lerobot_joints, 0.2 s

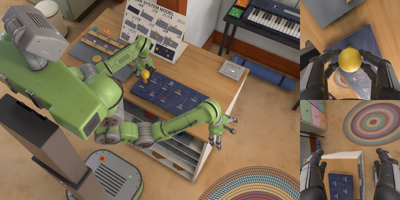R joints 52 -10 53 86 132 131 -93, 379 -574 1076, 26 -33 -91, -96 6 -29, 126, tips 18 -74 147, 18 74 147, -18 74 147, -18 -74 147. L joints -27 20 28 57 131 132 -52, 541 -34 952, 0 0 -100, 86 -51 0, 41, tips 18 28 146, 18 -28 146, -18 -28 146, -18 28 146. Torso joints 819. Base. Camera -235 -610 2260, 42 30 -85, 53 -85 -3
{"right_j1.pos": 51.8, "right_j2.pos": -10.0, "right_j3.pos": 53.1, "right_j4.pos": 85.8, "right_j5.pos": 132.3, "right_j6.pos": 131.1, "right_j7.pos": -93.4, "right_grip.pos": 100, "right_thumb_x.pos": 18.4, "right_thumb_y.pos": -73.8, "right_thumb_z.pos": 146.7, "right_index_x.pos": 18.4, "right_index_y.pos": 73.7, "right_index_z.pos": 146.7, "right_middle_x.pos": -18.4, "right_middle_y.pos": 73.7, "right_middle_z.pos": 146.7, "right_ring_x.pos": -18.4, "right_ring_y.pos": -73.7, "right_ring_z.pos": 146.7, "left_j1.pos": -26.8, "left_j2.pos": 20.3, "left_j3.pos": 27.8, "left_j4.pos": 56.6, "left_j5.pos": 131.5, "left_j6.pos": 131.8, "left_j7.pos": -52.1, "left_grip.pos": 32, "left_thumb_x.pos": 18.3, "left_thumb_y.pos": 28.4, "left_thumb_z.pos": 146.4, "left_index_x.pos": 18.4, "left_index_y.pos": -28.5, "left_index_z.pos": 146.1, "left_middle_x.pos": -18.4, "left_middle_y.pos": -28.4, "left_middle_z.pos": 145.9, "left_ring_x.pos": -18.4, "left_ring_y.pos": 28.2, "left_ring_z.pos": 146.2, "t1.pos": 819.4, "forward.pos": 0.0, "left.pos": 0.0, "turn_left.pos": 0.0}

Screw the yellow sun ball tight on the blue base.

{"right_j1.pos": 51.8, "right_j2.pos": -10.3, "right_j3.pos": 53.9, "right_j4.pos": 85.3, "right_j5.pos": 132.4, "right_j6.pos": 131.0, "right_j7.pos": -93.4, "right_grip.pos": 100, "right_thumb_x.pos": 18.4, "right_thumb_y.pos": -73.8, "right_thumb_z.pos": 146.7, "right_index_x.pos": 18.4, "right_index_y.pos": 73.6, "right_index_z.pos": 146.7, "right_middle_x.pos": -18.4, "right_middle_y.pos": 73.6, "right_middle_z.pos": 146.7, "right_ring_x.pos": -18.4, "right_ring_y.pos": -73.6, "right_ring_z.pos": 146.7, "left_j1.pos": -26.8, "left_j2.pos": 19.2, "left_j3.pos": 30.6, "left_j4.pos": 54.8, "left_j5.pos": 131.8, "left_j6.pos": 131.4, "left_j7.pos": -79.7, "left_grip.pos": 20, "left_thumb_x.pos": 18.0, "left_thumb_y.pos": 19.7, "left_thumb_z.pos": 144.3, "left_index_x.pos": 18.4, "left_index_y.pos": -14.2, "left_index_z.pos": 142.7, "left_middle_x.pos": -18.4, "left_middle_y.pos": -14.2, "left_middle_z.pos": 142.6, "left_ring_x.pos": -18.4, "left_ring_y.pos": 13.8, "left_ring_z.pos": 142.6, "t1.pos": 818.5, "forward.pos": 0.0, "left.pos": 0.1, "turn_left.pos": 0.0}
